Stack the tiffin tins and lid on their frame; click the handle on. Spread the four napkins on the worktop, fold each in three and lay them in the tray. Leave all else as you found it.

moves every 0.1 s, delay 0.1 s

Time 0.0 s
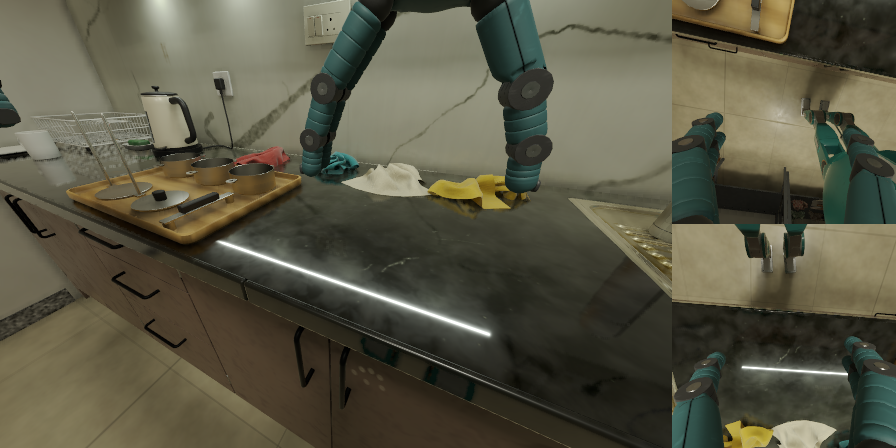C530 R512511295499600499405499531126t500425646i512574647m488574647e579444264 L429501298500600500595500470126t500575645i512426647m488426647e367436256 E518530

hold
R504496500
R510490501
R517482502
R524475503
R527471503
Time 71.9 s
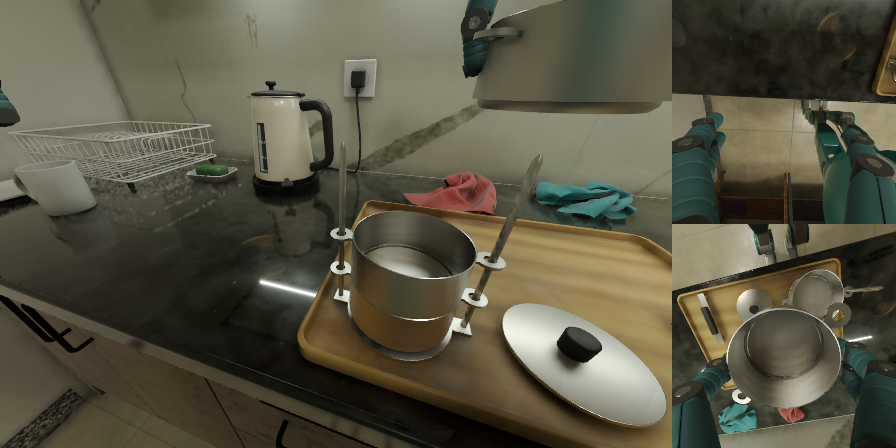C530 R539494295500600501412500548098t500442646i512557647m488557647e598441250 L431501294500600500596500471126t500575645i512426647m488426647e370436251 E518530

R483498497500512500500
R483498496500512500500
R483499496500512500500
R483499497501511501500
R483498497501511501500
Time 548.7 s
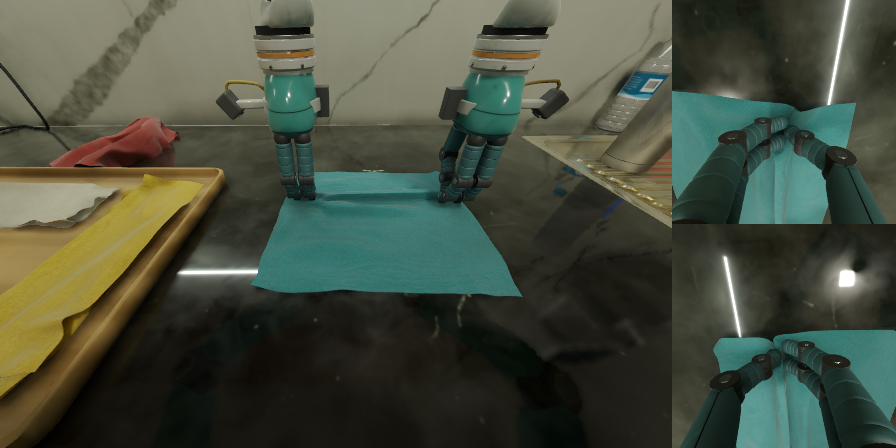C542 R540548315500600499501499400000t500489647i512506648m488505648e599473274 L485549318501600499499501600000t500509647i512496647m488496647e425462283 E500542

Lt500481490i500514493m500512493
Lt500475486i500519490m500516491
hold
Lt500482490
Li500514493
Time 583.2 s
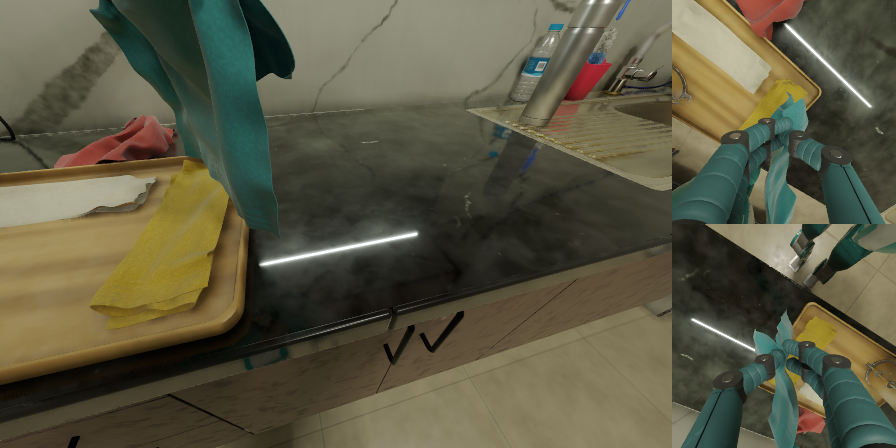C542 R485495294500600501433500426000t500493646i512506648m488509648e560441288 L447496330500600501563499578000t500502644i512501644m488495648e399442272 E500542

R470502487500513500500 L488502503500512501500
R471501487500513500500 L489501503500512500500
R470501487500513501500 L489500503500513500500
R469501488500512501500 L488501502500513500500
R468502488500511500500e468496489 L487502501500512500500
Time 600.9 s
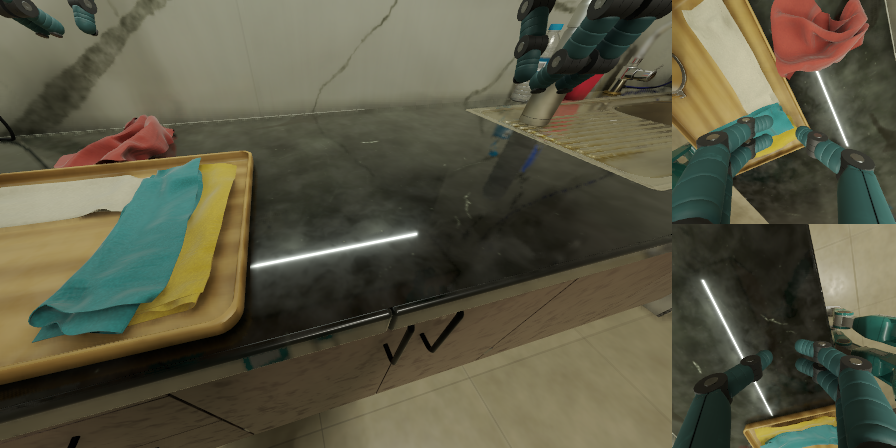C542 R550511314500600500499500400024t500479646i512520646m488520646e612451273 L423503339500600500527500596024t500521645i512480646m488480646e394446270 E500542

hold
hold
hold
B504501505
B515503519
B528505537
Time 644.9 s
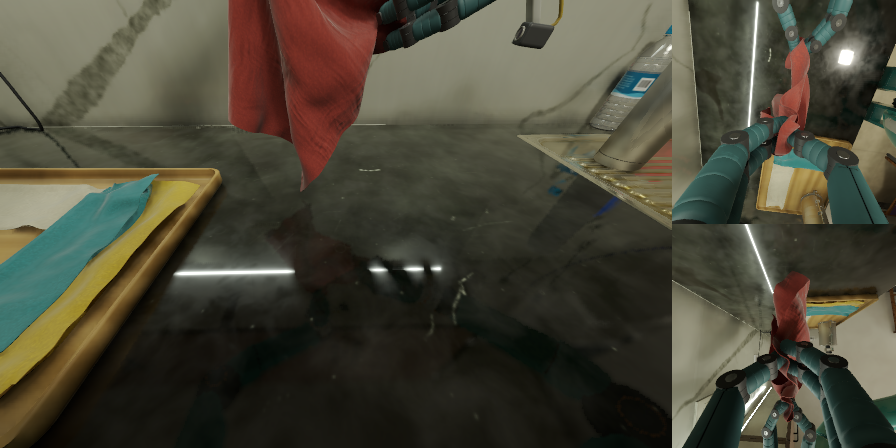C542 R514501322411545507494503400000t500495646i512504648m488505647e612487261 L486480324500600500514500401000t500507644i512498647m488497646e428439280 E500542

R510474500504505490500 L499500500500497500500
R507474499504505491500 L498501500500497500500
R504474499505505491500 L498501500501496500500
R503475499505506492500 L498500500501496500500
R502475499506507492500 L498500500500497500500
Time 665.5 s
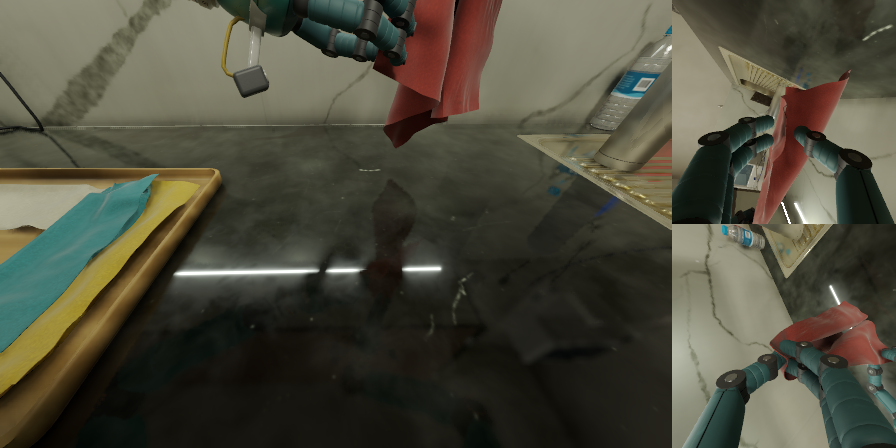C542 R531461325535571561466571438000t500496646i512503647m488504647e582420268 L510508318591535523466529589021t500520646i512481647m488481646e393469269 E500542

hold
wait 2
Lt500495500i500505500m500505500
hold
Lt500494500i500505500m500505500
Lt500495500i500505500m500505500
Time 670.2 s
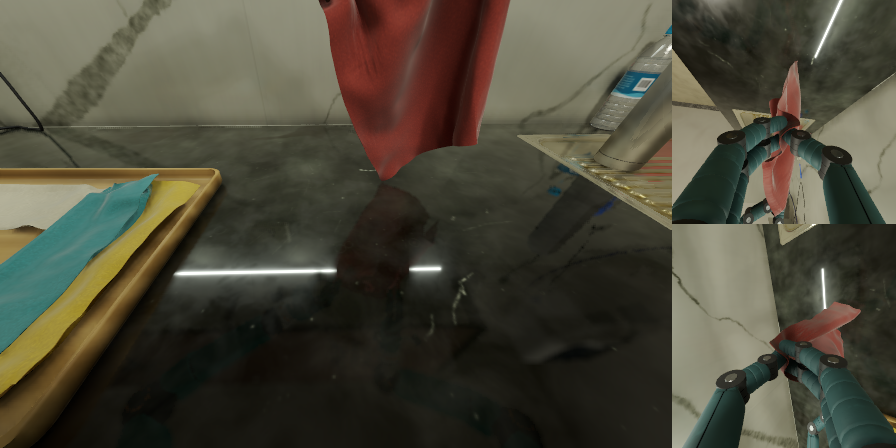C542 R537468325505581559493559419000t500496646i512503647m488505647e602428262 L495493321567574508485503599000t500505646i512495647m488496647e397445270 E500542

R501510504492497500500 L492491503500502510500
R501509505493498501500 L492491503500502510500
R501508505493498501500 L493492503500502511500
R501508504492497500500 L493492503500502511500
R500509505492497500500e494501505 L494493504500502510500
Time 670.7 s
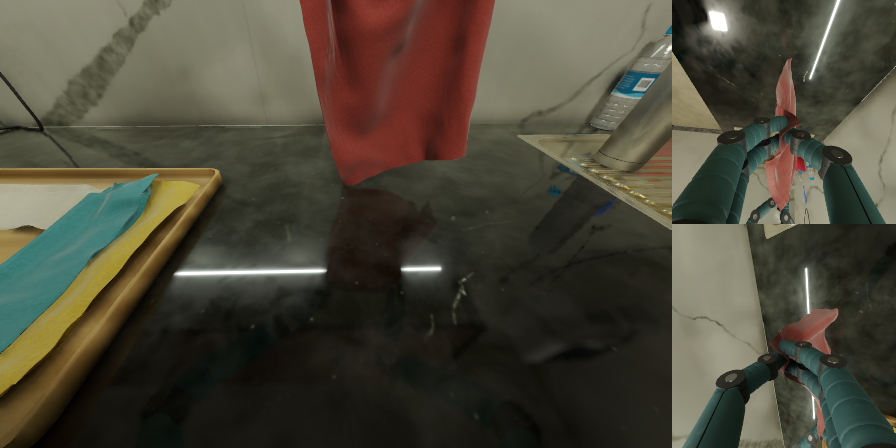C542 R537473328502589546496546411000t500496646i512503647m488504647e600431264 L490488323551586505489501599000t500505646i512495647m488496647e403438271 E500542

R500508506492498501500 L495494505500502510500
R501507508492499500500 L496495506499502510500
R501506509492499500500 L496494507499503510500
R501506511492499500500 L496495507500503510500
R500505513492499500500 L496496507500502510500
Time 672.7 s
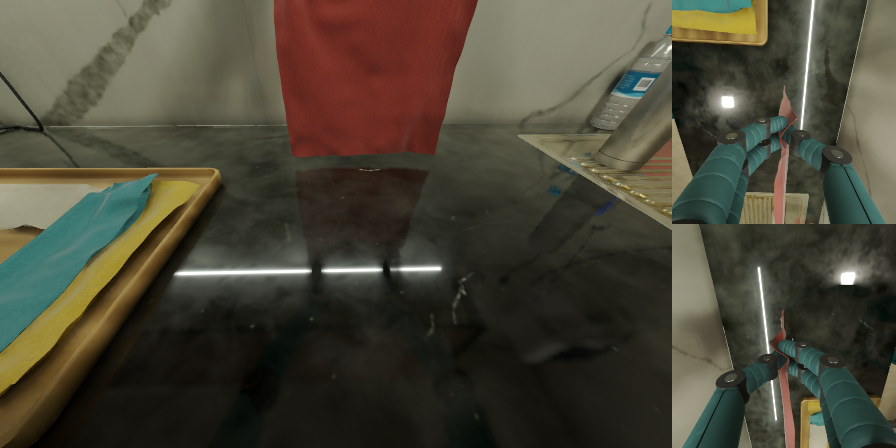C542 R537482346500600500502500400000t500496646i512502647m488504646e569439280 L482482346500600499499501600000t500505646i512496646m488496647e453438279 E500542

hold
hold
hold
hold
hold
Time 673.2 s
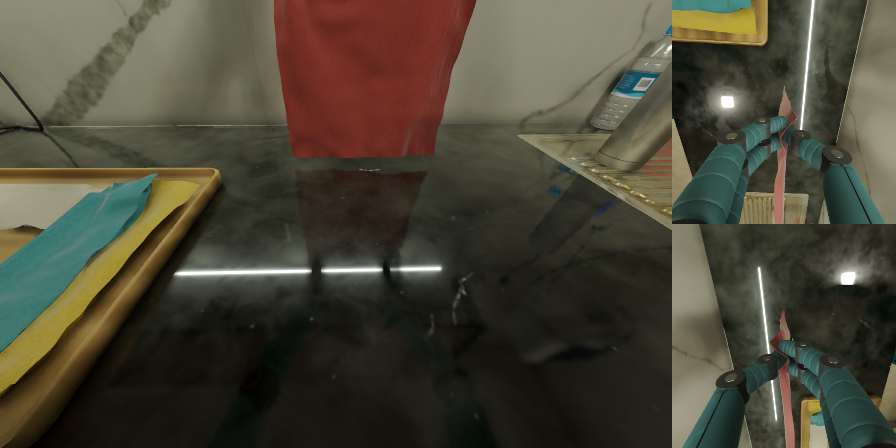C542 R537482346500600500502500400000t500496646i512502647m488504646e569439280 L482482346500600500499500600000t500505646i512496646m488496647e452438279 E500542

hold
hold
hold
hold
hold
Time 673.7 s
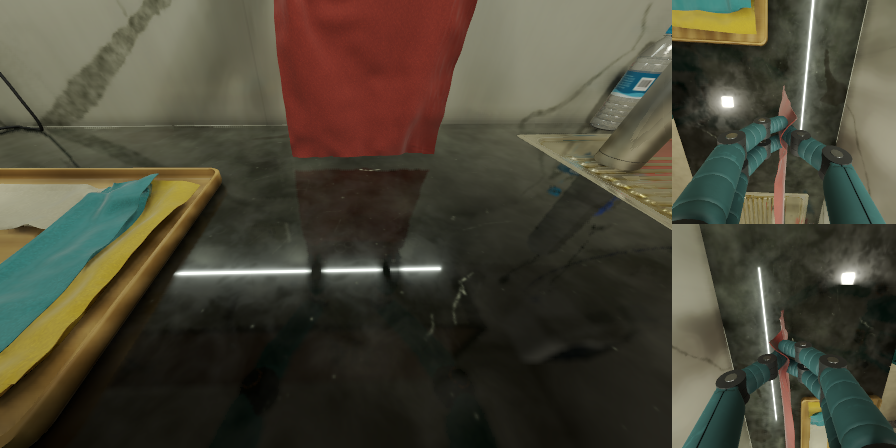C542 R537482346500600500502500400000t500496646i512502647m488504646e569439280 L482482346500600500499500600000t500505646i512496646m488496647e452438279 E500542

hold
hold
hold
hold
hold
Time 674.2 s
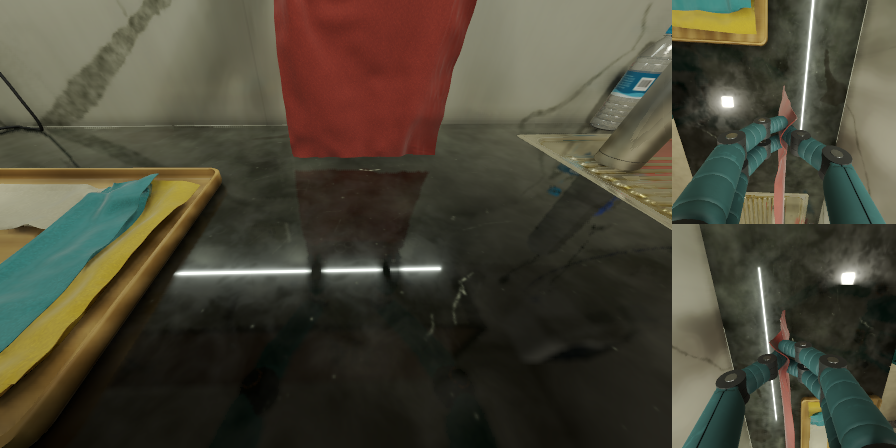C542 R537482346500600500502500400000t500496646i512502647m488504646e569439280 L482482346500600500499500600000t500505646i512496646m488496647e452438279 E500542

hold
hold
hold
hold
hold
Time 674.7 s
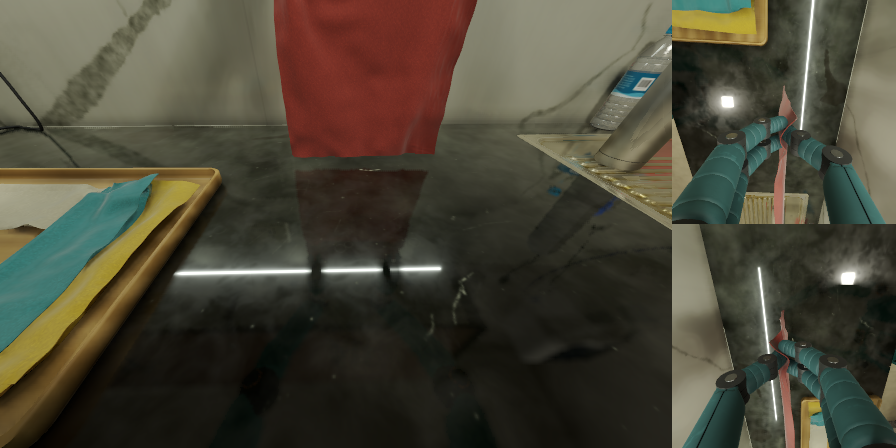C542 R537482346500600500502500400000t500496646i512502647m488504646e569439280 L482482346500600500499500600000t500505646i512496646m488496647e452438279 E500542

L500501500
R500504499 L499504499
R500508497 L498507496501499500500
R501512494499500501500 L498511493
R501514490 L499513489
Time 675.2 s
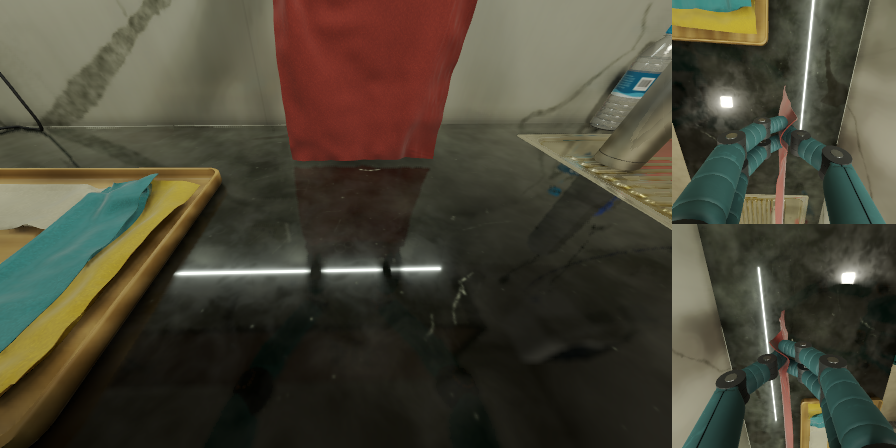C542 R537485345500600500502500400000t500496646i512502647m488504646e571440280 L482485345500600501498499600000t500505646i512496646m488496647e448437280 E500542

R501517486e521502496 L500516484
R501518482 L500518481
R501518480 L499519479
R501519480 L499519479
R500519480 L499519480
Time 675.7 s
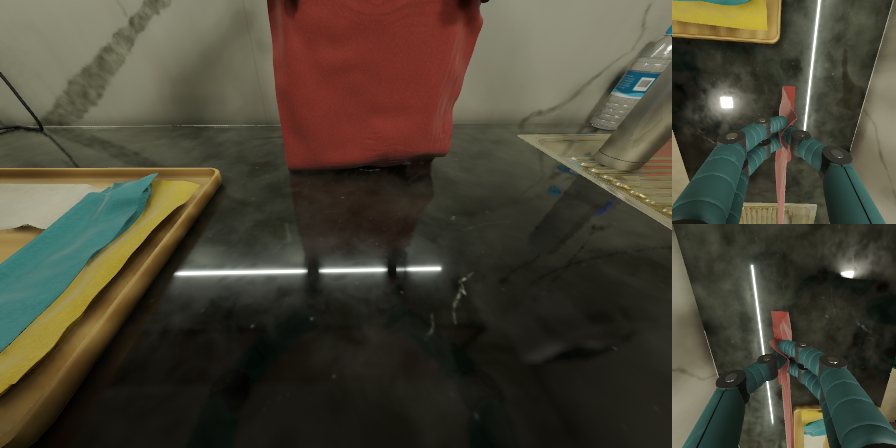C542 R538494336500600500502500400000t500496646i512502647m488504646e582442278 L482494336500600501498499600000t500505646i512496646m488496647e434435279 E500542

R500519480 L500520480
R500519480 L500520480
R501519480 L500519480e490499497
R501519481 L500519480
R501519480 L500519480
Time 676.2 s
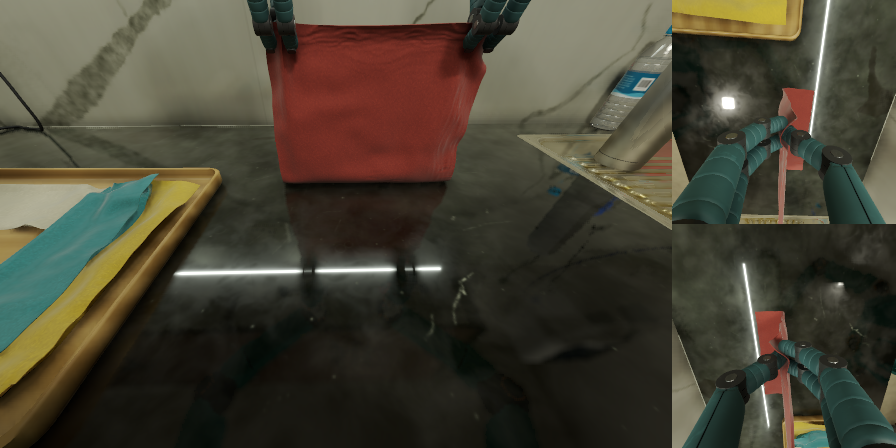C542 R538505325499600500502500400000t500496646i512502647m488504646e592446275 L482505325500600501498499600000t500505646i512496646m488496647e425435278 E500542

R500520480 L499521480
R500519481 L500519480
R501519481e510503495 L500519481
R501520480 L500519480
R501519480 L500519480
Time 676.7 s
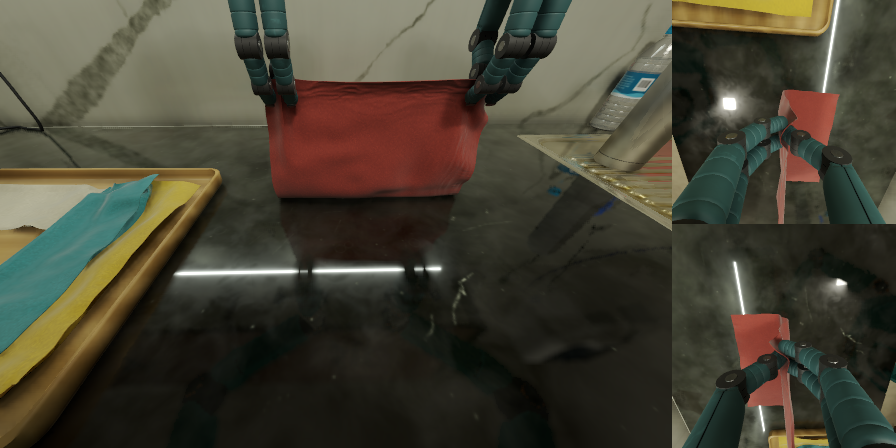C542 R538516314499600500502500400000t500496646i512502647m488504646e599449272 L482516314500600501498499600000t500505646i512496646m488496647e420436277 E500542

R500519480 L500519480
R500519480 L499520481
R501519480 L499520481
R500519480500500500500 L500519480
R500519480 L500519480
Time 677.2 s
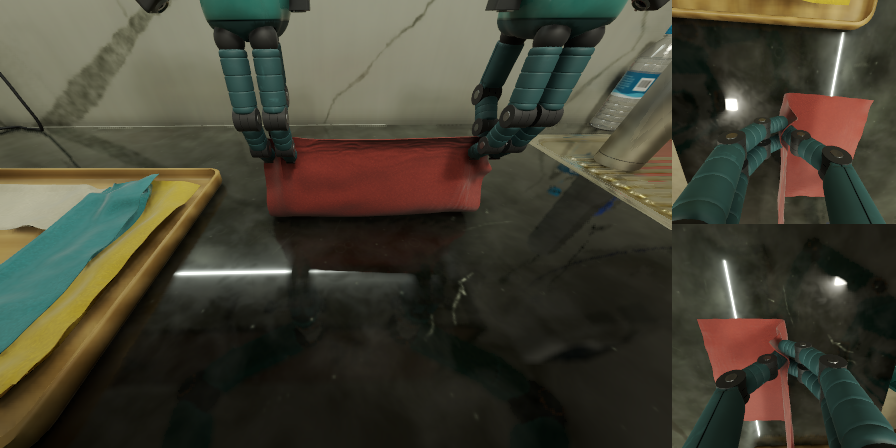C542 R538525304499600500502500400000t500496646i512502647m488504646e603453270 L483526304500600501498499600000t500505646i512496646m488496647e418439278 E500542

R501519480 L500520480500500501500
R501519480501500500500 L500519480
R501518479502500500500e505504497 L500518479502500500500
R500517478503500500500 L500518478503500500500e504500501
R500516478504500500500 L499517477504500500500
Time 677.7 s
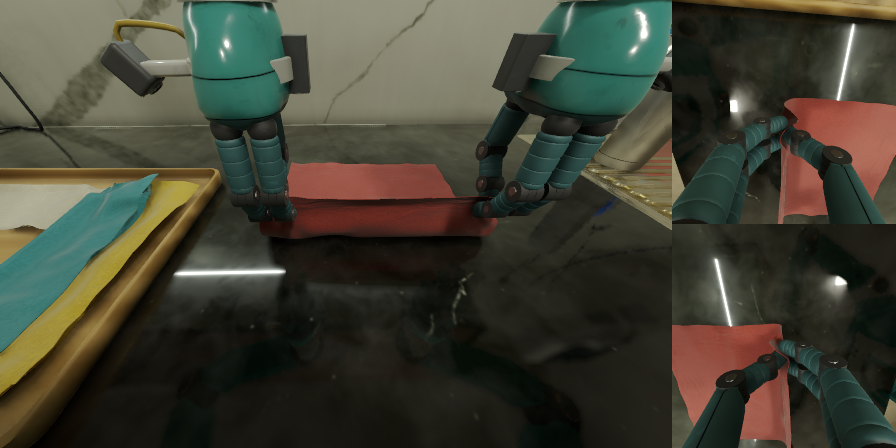C542 R538537291499600502502502400000t500496646i512502647m488504646e606457268 L483538291500600503498497600000t500505646i512496646m488496647e418442279 E500542

R501516478505500500500 L499517479505500500500
R501516482504500500500 L500517482504499500500
R500514487504500500500 L500515487503499500500
R500512491503500500500 L500511491503500500500
R500509494502500500500 L500508494
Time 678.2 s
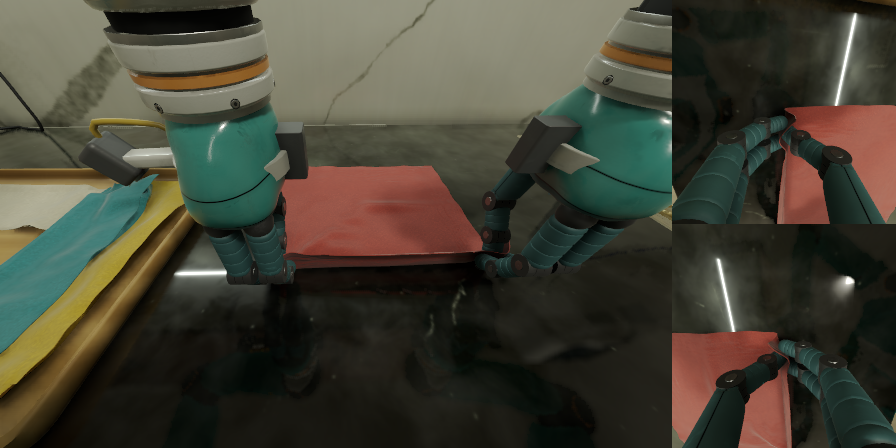C542 R538545281499599510502510401000t500496646i512502647m488504646e608461267 L483547282500599511498489599000t500505646i512496646m488496647e422444280 E500542

L499505497501500500500
R500501499
L500500500
hold
Rt500517491m500488494 Lt500483491i500513494m500513493
Rt500509495i500495496m500496497 Lt500492495i500505497m500505496
Rt500492498i500511499m500510499 Lt500509499i500491500m500491499
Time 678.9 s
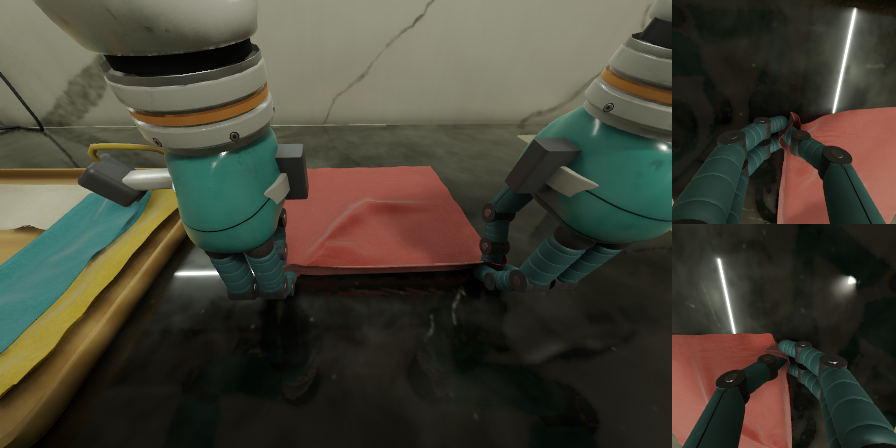C542 R538547280499599512501512401000t500496646i512502647m488504646e608463267 L483548281500599512498488599000t500505646i512496646m488496647e423446281 E500542

Rt500480500i500521500m500519501 Lt500520499i500481500m500481499
Rt500477500i500522500m500520501 Lt500522500i500479500m500479500
Rt500483501m500514501 Lt500515501i500485501m500485501
Rt500493500i500507500m500506500 Li500493500m500493500
Rt500499500 Lm500498500
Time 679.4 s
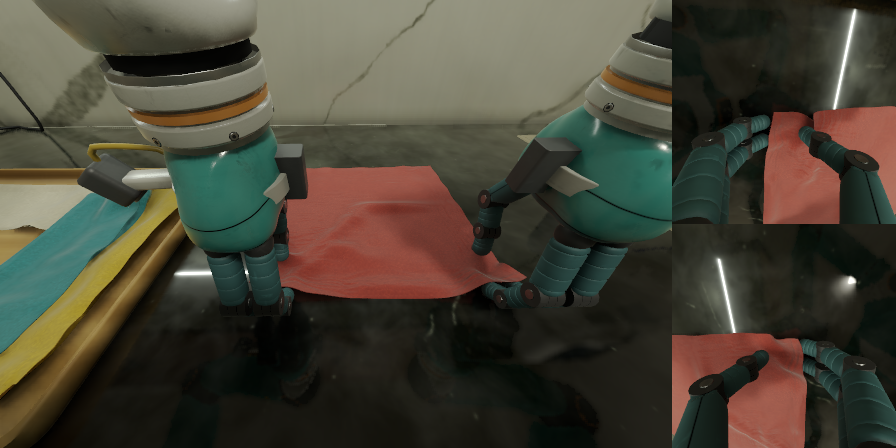C542 R538547280499599512501512401034t500474645i512524646m488524647e608463267 L483548281500599512498488599033t500526645i512476646m488476646e423446281 E500542

hold
R500500499 L500500499
R501500497499500500500 L500500497499500501500
R501501496498500500500 L500500495497500501500
R501501495497500500500 L500500493497500500500
R500500494497500499500 L499500492497500500500
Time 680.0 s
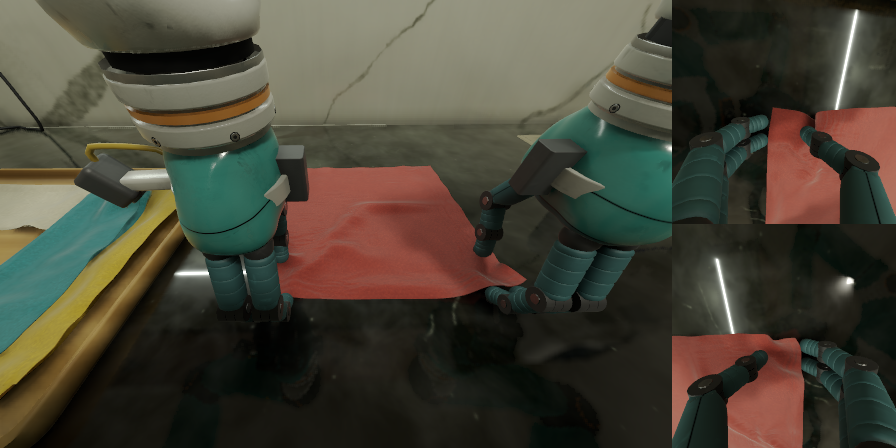C542 R539547280499599511502511401035t500473645i512525646m488525647e609463267 L483548280499599511498489599035t500526646i512475646m488475646e423446281 E500542

R500500493497500499500 L500500492496501500500
R500500492497500500500 L500500492496501500500
R500501492497500500500 L500500492497500500500e501498500
R500500492497500500500 L500500491497500500500
R500500492497500500500 L500500491497500500500
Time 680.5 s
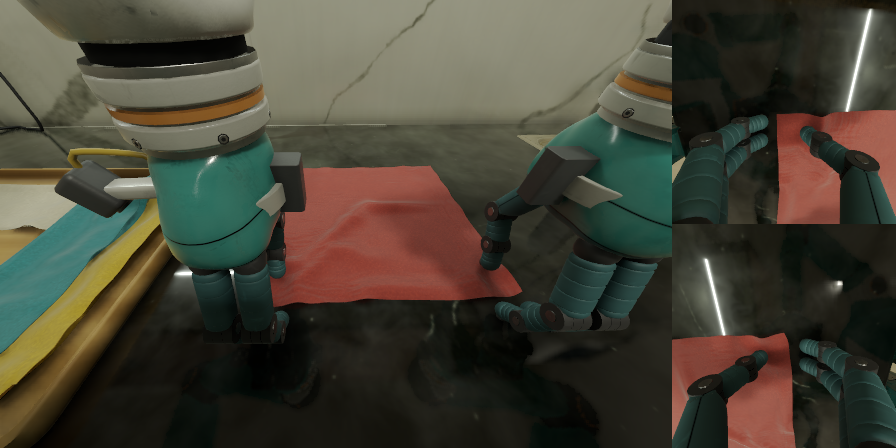C542 R539547275500600504502504400035t500473645i512525646m488525647e609463267 L483548275499600504499496600035t500526646i512475646m488475646e423446281 E500542

R500500493497500500500 L500500492497500500500
R500501495 L500500495
L500500498
R500500499
hold
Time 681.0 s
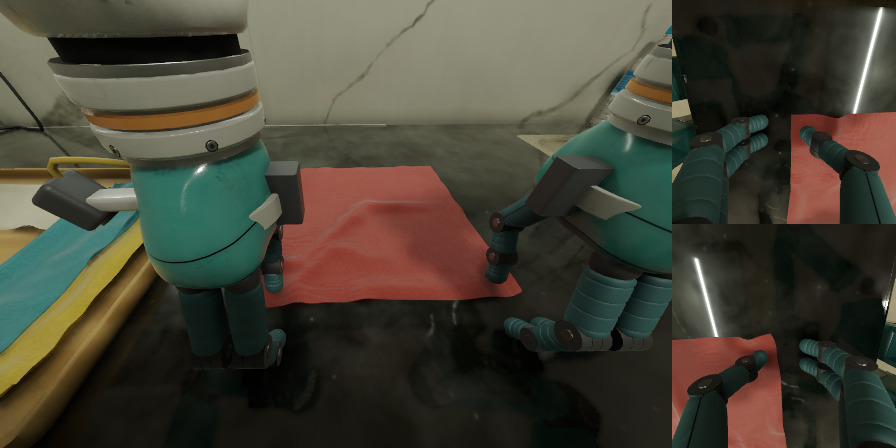C542 R539547272500600501502501400035t500473645i512525646m488525647e609464267 L483548271499600500499500600035t500526646i512475646m488475646e423446281 E500542

L500500500
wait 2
R500499499
R500499498 L500499499
R500499498 L500498498
R500499499
hold
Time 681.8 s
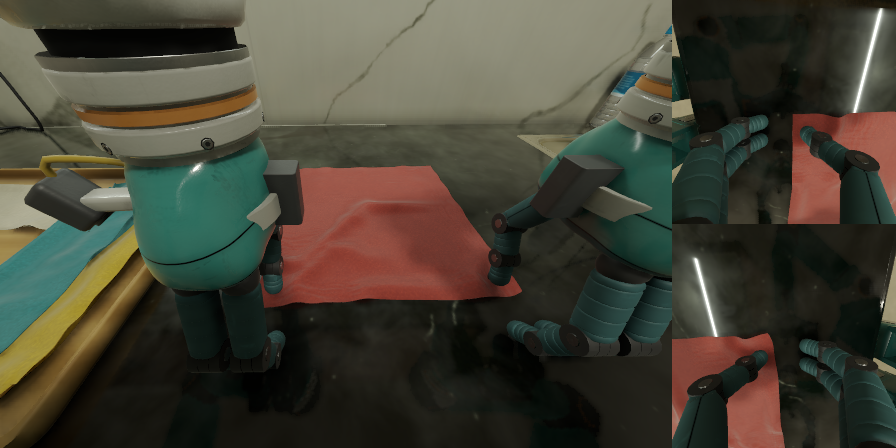C542 R539547271500600501502501400035t500473645i512525646m488525647e609463267 L483548271499600500499500600035t500526646i512475646m488475646e423446281 E500542

R500500500
hold
R500497500 L499497500
R500493500 L499493500
R499487502499500500500 L499488501
R499483504 L499483503499500500500
R500481505 L499480505
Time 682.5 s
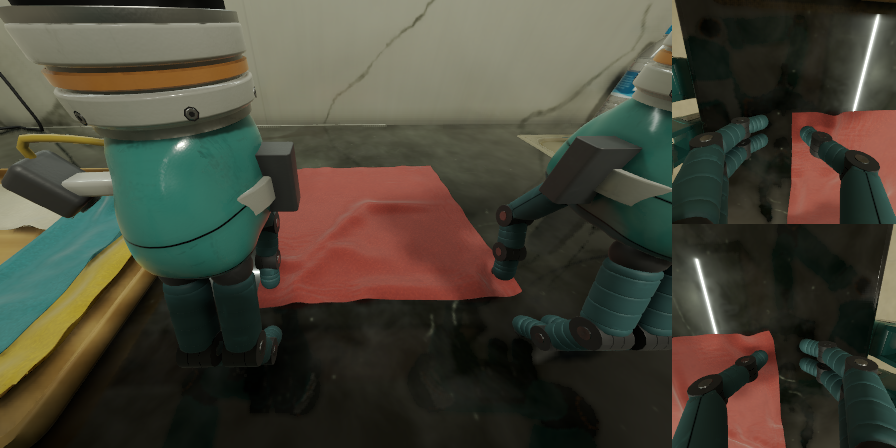C542 R539544272500600500502500400035t500474645i512525646m488525647e609461266 L483545271499600500499500600035t500526646i512475646m488475646e421444280 E500542

R500480506 L500480506
R500483505 L500484505
R500487504 L500487504
R500492502 L500493502e499492497
L500497501
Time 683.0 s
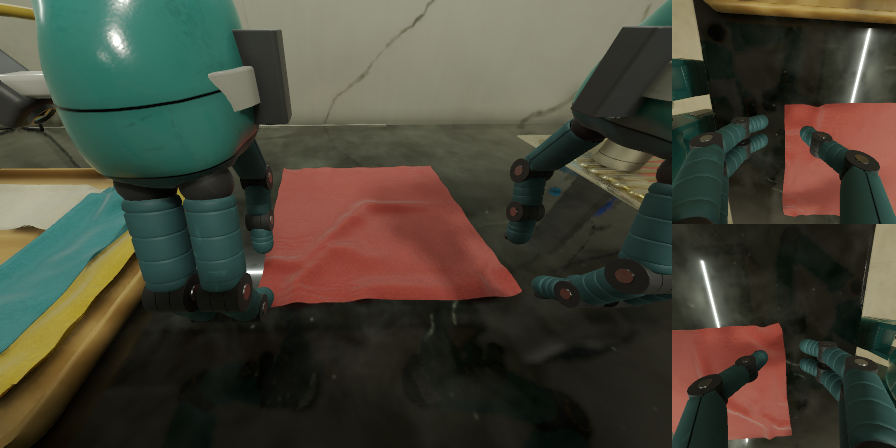C542 R539534274500600500502500400035t500474645i512525646m488525647e610455265 L482535274500600500499500600035t500526646i512475646m488475646e418438277 E500542

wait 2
R500500500
hold
R500500503 L500501503
R500501508 L500501508
R499502514 L500502514
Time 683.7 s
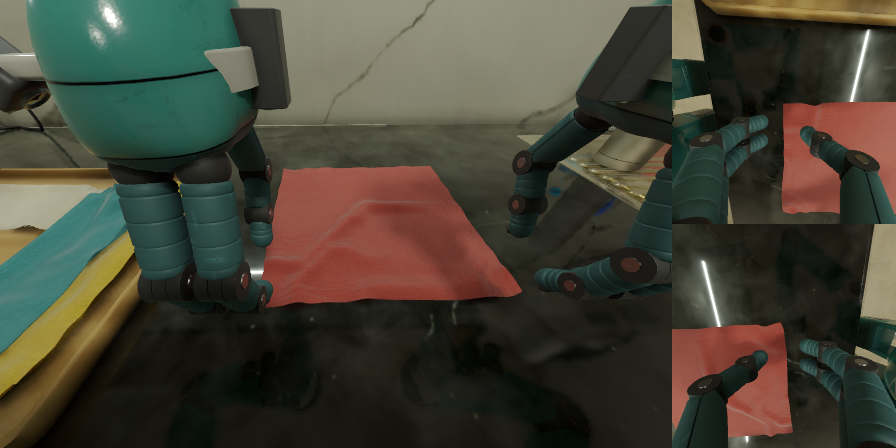C542 R539533275500600500502500400035t500474645i512525646m488525647e610455265 L483534274500600500499500600035t500526646i512475646m488475646e419437277 E500542

R499503520 L500502520
R500503526e495500505 L500503526
R500504531e493500506 L500504532500499499500
R499504534 L500504534
R499504534500500501500 L500503535500500500500
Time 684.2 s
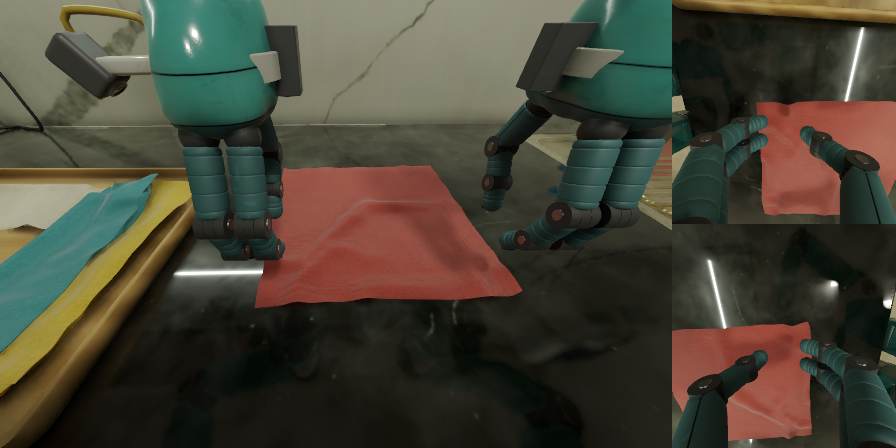C542 R538535287500600499502499400035t500474645i512525646m488525647e607455268 L482536287500600499498501600035t500526646i512475646m488475646e418440278 E500542

R499504534 L500505535
R499504534500500500500 L500505535500500500500
R499504534 L500504535500500499500
R499504534500500500500 L500504535
R499506532 L500506533500500500500
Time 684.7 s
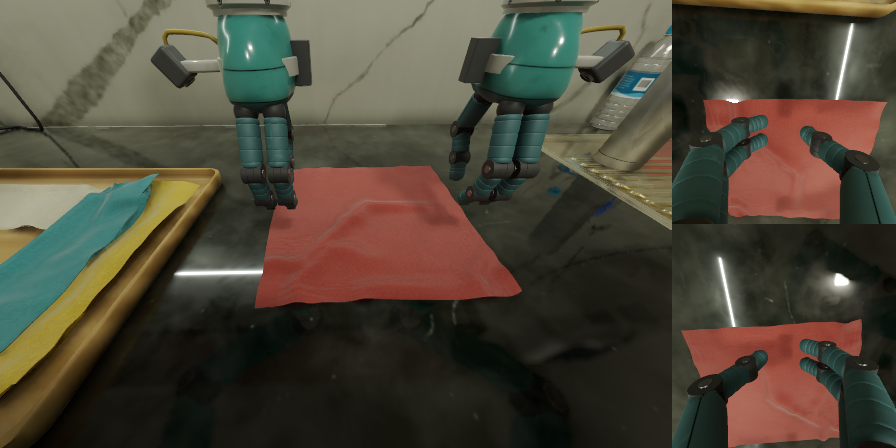C542 R537537306500600499502499400035t500474645i512525646m488525647e601459272 L482538306500600498498502600035t500526646i512475646m488475646e420447280 E500542

R499509529500500500500e484506509 L500508530500500500500
R500513521 L500513521
R500517510 L500517511
R500518502 L500518503
R500514500 L501514500
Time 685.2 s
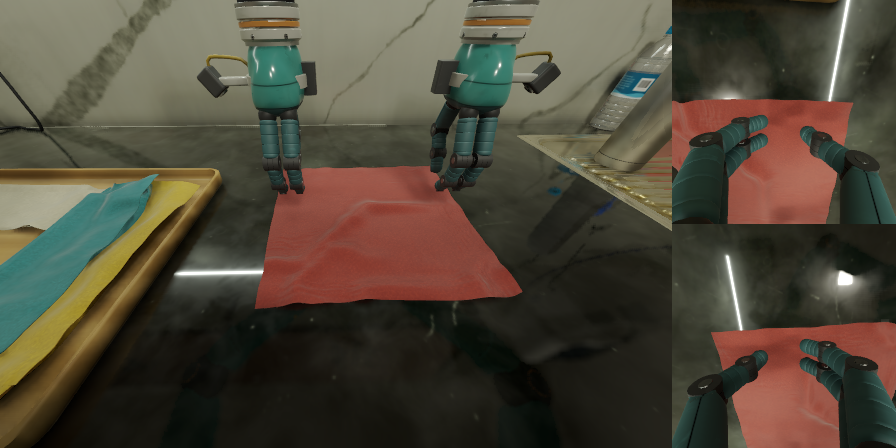C542 R537544319500600498502498400035t500474645i512525646m488525647e594464276 L481544319500600497498503600035t500526646i512475646m488475646e425455282 E500542

R500508501 L500509500
R500504500
hold
hold
hold
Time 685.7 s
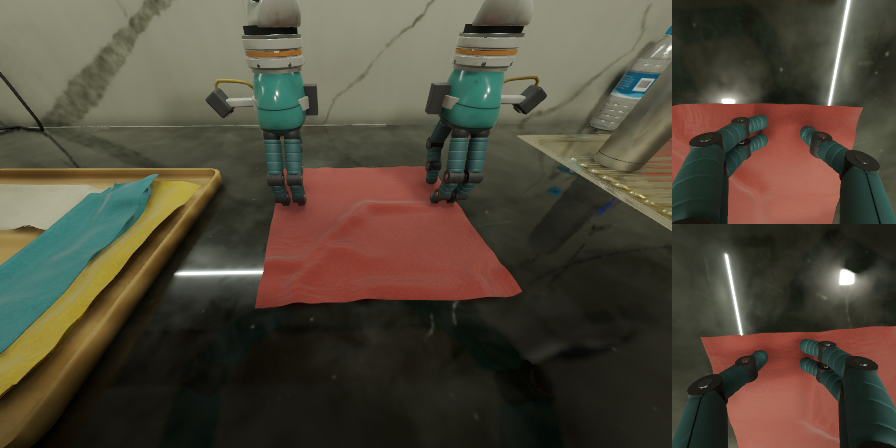C542 R537548319500600498502498400035t500474645i512525646m488525647e593466276 L482549319500600498498502600035t500526646i512475646m488475646e425457283 E500542

hold
R500501500
R500502500 L500502500
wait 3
R500501500 L500502500
R500502500 L500503500
R500503500
L500504500t500501500
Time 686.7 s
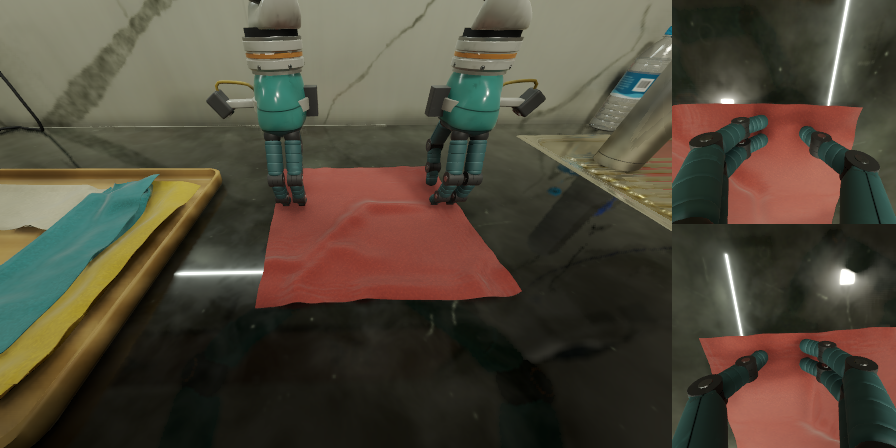C542 R539546322499600499500499400034t500474645i512525646m488525647e595465279 L484547323500600499499501600034t500526645i512475646m488475646e427455287 E500542

hold
hold
R500503500
Lt500502501
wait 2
Rt500505500i500495500m500495500 Lt500497501i500504500m500504500
R500503499t500504500 L500503498
R500503498t500504500m500495500 L500503497t500496500i500504500m500504500
R501502497t500504500i500496500m500495500 L499504496t500495500i500504500m500504500
R501502497i500496500m500495500 L499504496i500504500m500504500
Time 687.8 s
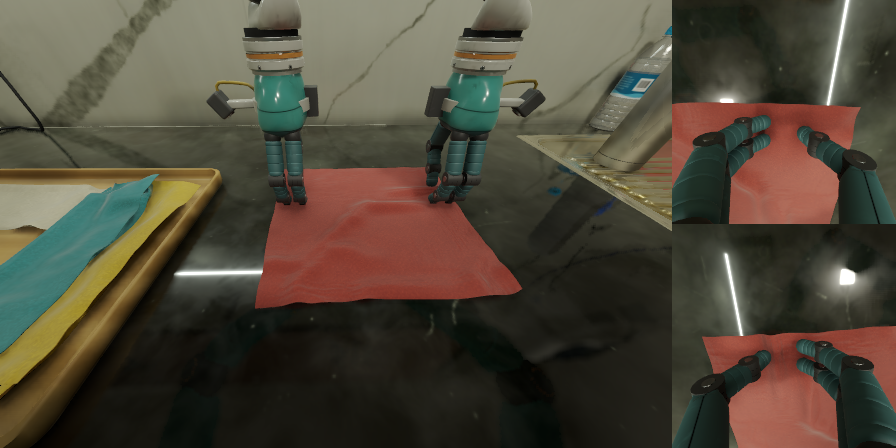C542 R539546322499600499501499400026t500477645i512521646m488521646e595465279 L484547323500600499499501600028t500523645i512478646m488478646e427455287 E500542

R500503498t500504500i500496500m500495500 L499503496t500496500i500504500m500504500
R500503498t500504500i500496500m500496500 L500503496t500496500i500504500m500504500
R501503497i500496500m500496500 L500503497i500504500m500504500
R501503497t500503501i500496501m500496501 L500503497t500497501i500504501m500504501
R501503497t500503501i500496501m500496501 L499504496t500497501i500504501m500504500
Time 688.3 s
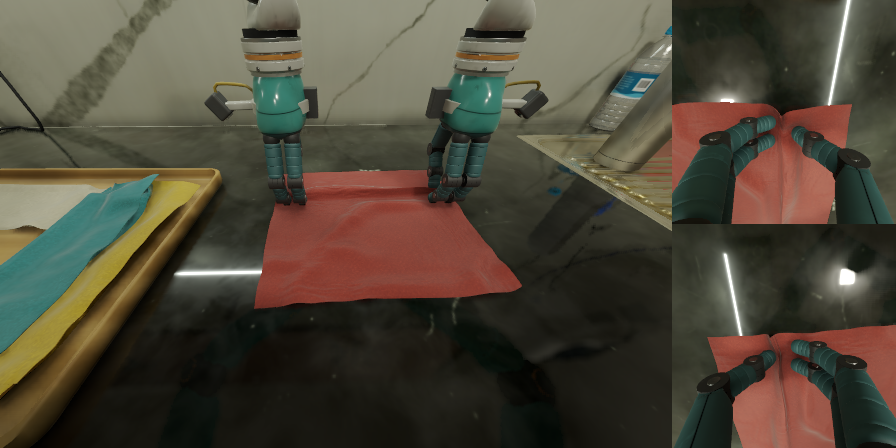C542 R539546321499600499501499400014t500483645i512515646m488514646e596464279 L484547322500600499499501600016t500516645i512484646m488484646e427455287 E500542

R501503497t500503501i500496501m500496501 L499504496t500497501i500504500m500505500
R501504498t500504500i500495500m500495500 L500504497t500496500i500505500m500505500
R501504498t500505500i500495500m500495500 L500504497t500496500i500505500m500505500
R501504497t500505500i500495500m500495500 L500504496t500496500m500505500
R501504497t500504500i500495500m500495500 Lt500497501i500504500m500505500
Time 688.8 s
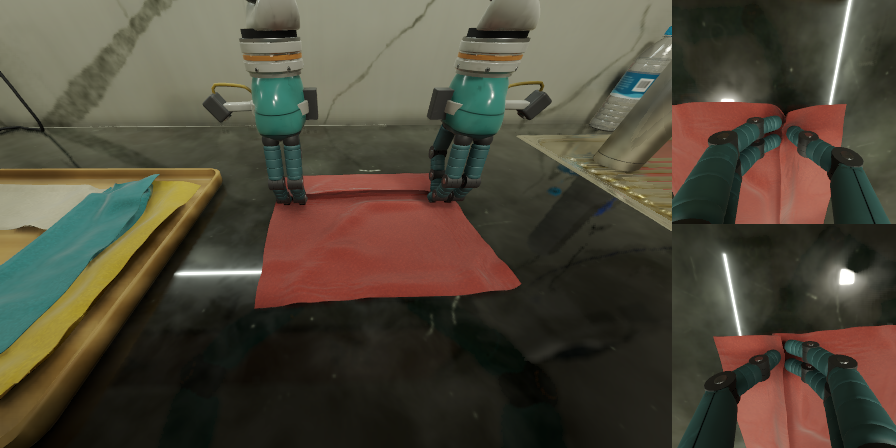C542 R539546320499600499501499400002t500488645i512508646m488507647e597464278 L484547321500600499499501600004t500511645i512490646m488490647e426454287 E500542

Rt500502500i500495500m500495500 L500504498t500497501i500504501m500505500
R501504499t500500499i500494500m500495500 Lt500496500i500504500m500505500
R501504499t500502499i500498499m500498499 Lt500495500i500505500m500505500
Rt500511495i500493496m500492496 Lt500501500i500506500m500505500
Rt500519491i500488493m500487493 Lt500498499i500502499m500503499
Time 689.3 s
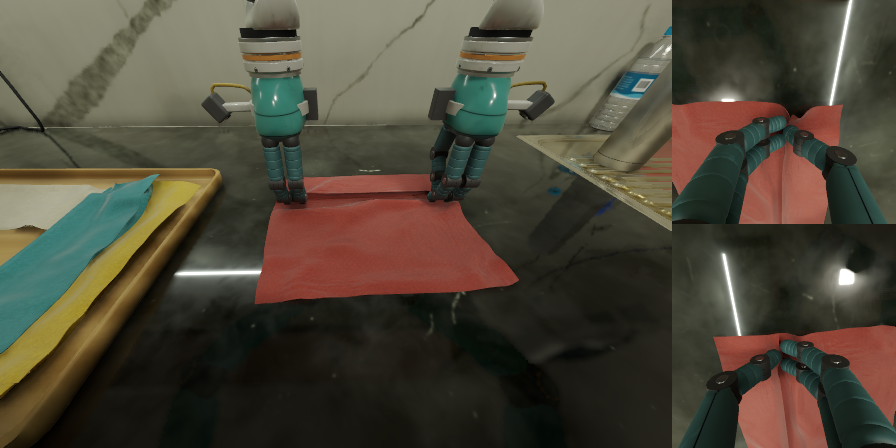C542 R539546319499600499501499400000t500488646i512504647m488503647e597464278 L484547320500600499499501600000t500507646i512494647m488495647e426454287 E500542

Rt500523488i500484491m500484491 Lt500489495i500508496m500510495
Rt500521489 L499505500t500481490i500513493m500515492
Lt500477488i500516492m500518491
Ri500486493 Lt500480489i500513493
hold
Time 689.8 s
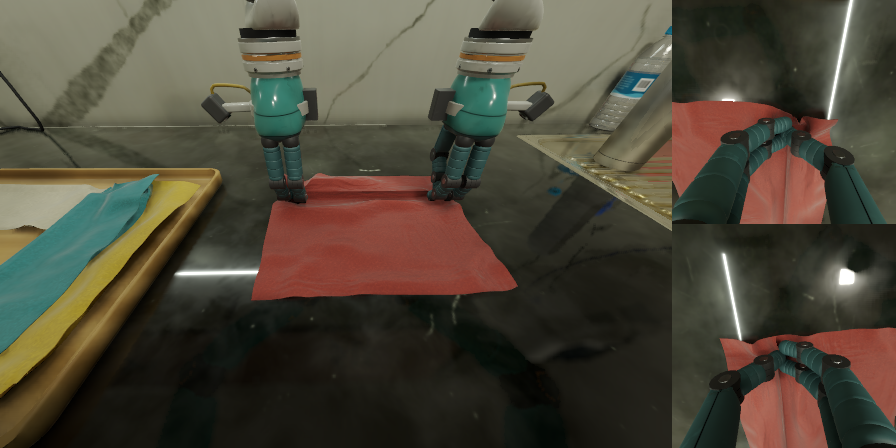C542 R539546319499600499501499400000t500493644i512503645m488501646e597464278 L484547320501600498499502600000t500503644i512500645m488499646e426454287 E500542

hold
hold
R501498498 L500499498
R501494497 L500495497500500500500
R501491497500500499500 L500492497501500500500
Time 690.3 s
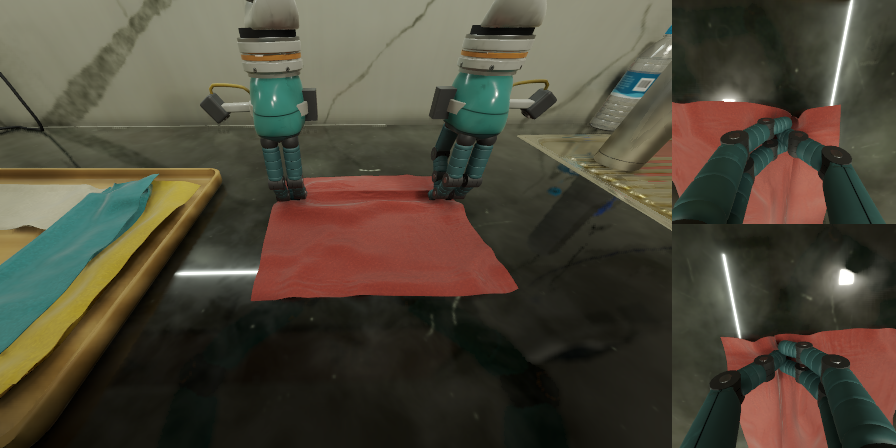C542 R537547315500600499502499400000t500493644i512502645m488501646e596466276 L482549315500600498498502600000t500501643i512500645m488505644e424456283 E500542

R501490497501500499500 L500491497
L500495498
R500499500
hold
hold
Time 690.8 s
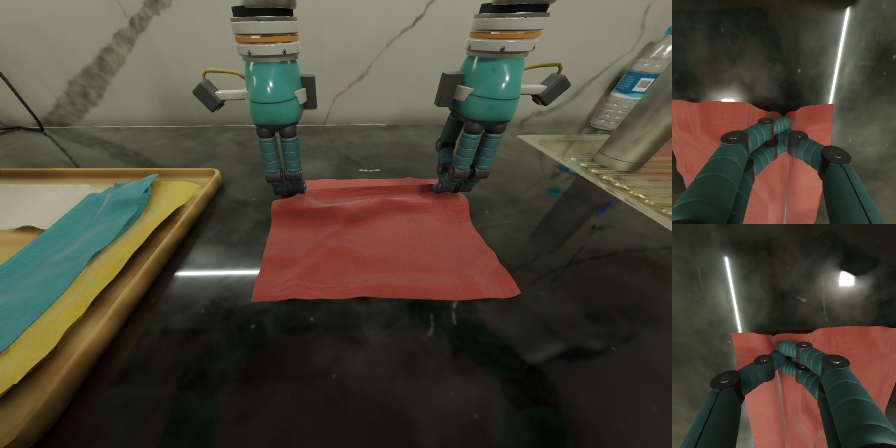C542 R540542318500600500500500400000t500493644i512502645m488501646e598462277 L484543318500600499499501600000t500500643i512500645m488505644e425451286 E500542

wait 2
R500502499
L500502500
hold
R500501500
hold
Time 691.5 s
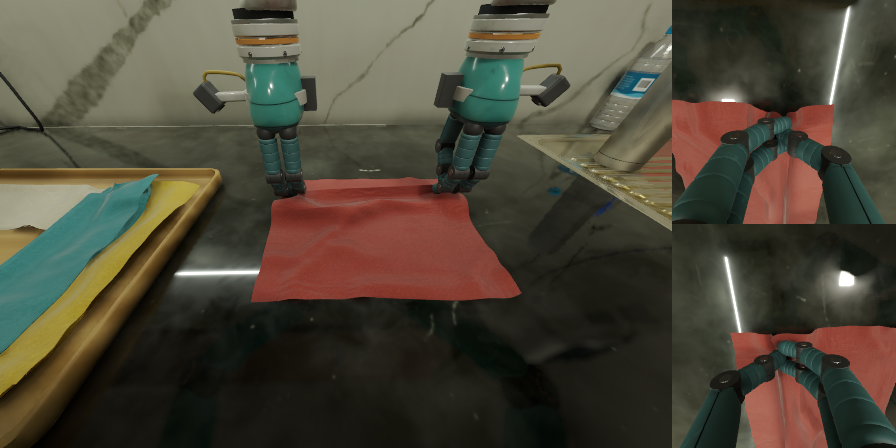C542 R537544314500600500502500400000t500493644i512502645m488501646e597464275 L482546315500600499498501600000t500500643i512500645m488505644e423454282 E500542

hold
R500500499 L500499499
R500498499 L500498499
R500496499 L501496498
R500495498 L501495497501500501500
R500494497 L500494497
R500493497 L500493497
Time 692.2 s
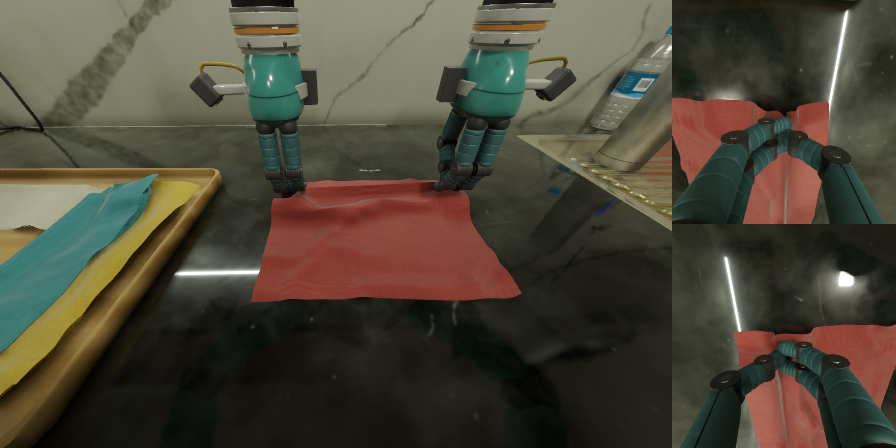C542 R537542314500600500502500400000t500493644i512502645m488501646e597463275 L482544314500600500498500600000t500500643i512500645m488505644e423452282 E500542

R500494497500500501500 L501493497
R500495498 L501494498
R500497499 L501496498500501500500
R500498499 L500497498
R500499499 Lt500503501i500497501m500493502
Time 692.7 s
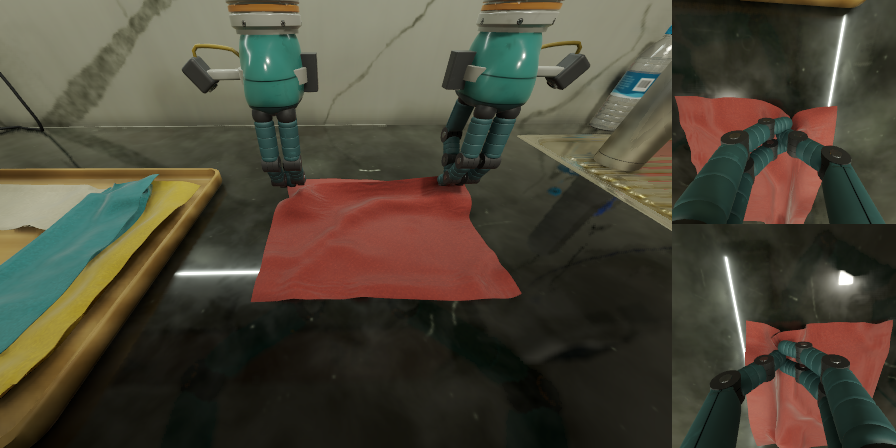C542 R537540313500600500502500400000t500493644i512502645m488501646e598462274 L482541312499600500499500600000t500500643i512500645m488505644e422450281 E500542

hold
Lt500501500i500499500m500495501
Lt500498499i500502499m500498500
Lt500501500i500501500m500496501
Lt500504501i500498501m500494502
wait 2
L500500502m500494503
L500500504499499500500t500508501i500494501m500490503
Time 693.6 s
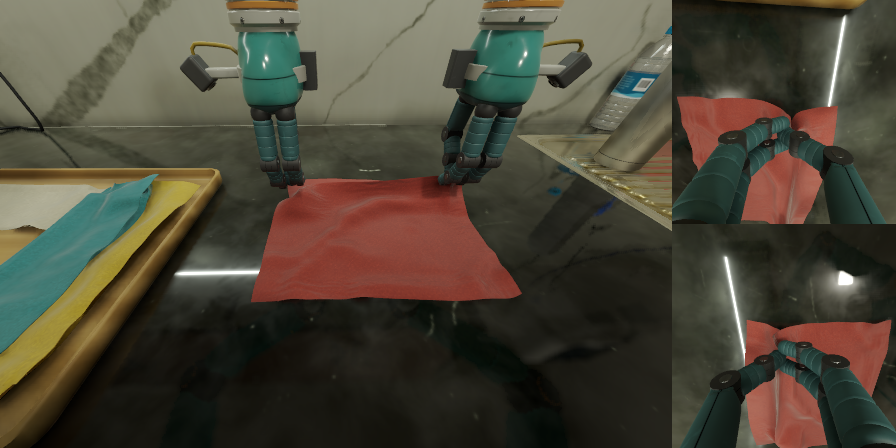C542 R537539312500600500502500400000t500493644i512502645m488501646e598461274 L482540312500600500499500600000t500501642i512498646m488502644e422450281 E500542

L501500505498499499500t500516502i500486502m500481504
L501501504t500523502i500480502m500475504
L500500503t500523504m500474505
Lt500512501m500487501
L500500500t500503501i500497500
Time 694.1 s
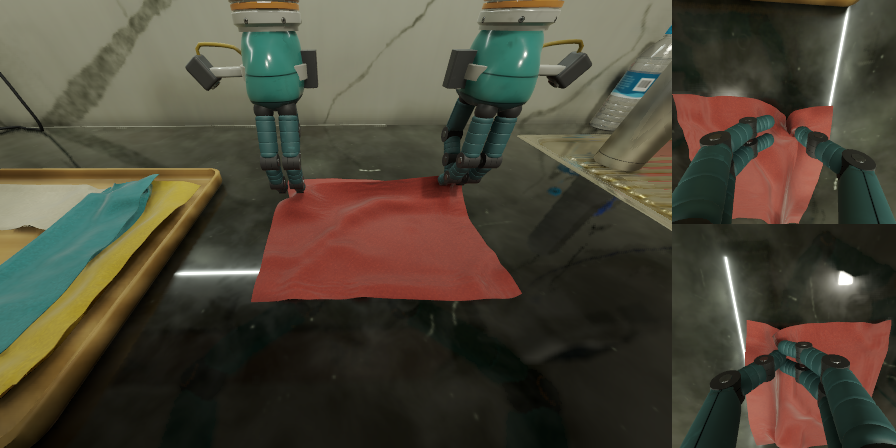C542 R537539312500600500502500400000t500493644i512502645m488501646e598461274 L482540314500600498498502600026t500523645i512480647m488479648e423451282 E500542

Lm500500499
Lm500501500
Lt500499500
Lt500499500i500501499m500501500
Lt500498500
Lm500501500
hold
L500499500t500499500i500501500m500502499
L500499501
hold
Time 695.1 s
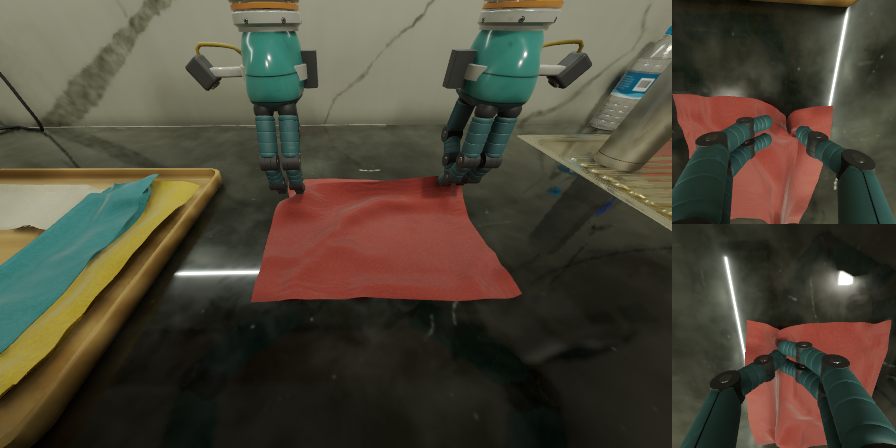C542 R537539312500600500502500400000t500493644i512502645m488501646e598461274 L482540314500600499498501600025t500522645i512479646m488479647e423451282 E500542

hold
hold
L500500502
L500500506
L500501509501500500500
L501501512502500500500
